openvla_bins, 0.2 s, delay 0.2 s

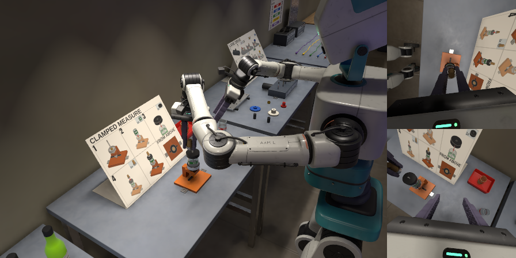R 95 -55 1327, -45 72 53, 14 -53 84, 74. L -15 62 1176, -3 84 54, -97 -16 19, 24. Base. Camera 871, -3 -85 -53

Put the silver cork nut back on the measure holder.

129 127 129 128 128 128 147 128 130 131 128 128 127 0 128 128 128
